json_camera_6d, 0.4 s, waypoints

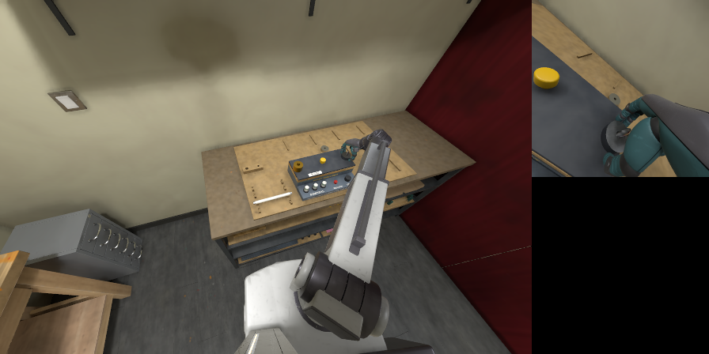R 452 -123 991, 2 61 79, -29 -76 59, 53, tips 15 12 122, 25 81 123, 6 81 123, -7 29 66, -17 30 57. Base. Camera 1658, 0 -60 -80
{"arm": {"position": [0.452, -0.123, 0.991], "rotation": [-0.958, 0.238, -0.161, -0.287, -0.758, 0.585], "gripper": 0.053, "thumb": [0.015, 0.012, 0.122], "index": [0.025, 0.081, 0.123], "middle": [0.006, 0.081, 0.123], "ring": [-0.007, 0.029, 0.066], "little": [-0.017, 0.030, 0.057]}, "base": [0.000, 0.000, 0.000]}

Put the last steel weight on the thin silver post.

{"arm": {"position": [0.451, -0.130, 0.983], "rotation": [-0.958, 0.238, -0.161, -0.287, -0.758, 0.585], "gripper": 0.056, "thumb": [0.015, 0.011, 0.122], "index": [0.024, 0.083, 0.123], "middle": [0.006, 0.083, 0.123], "ring": [-0.008, 0.030, 0.074], "little": [-0.018, 0.032, 0.069]}, "base": [0.000, 0.000, 0.000]}
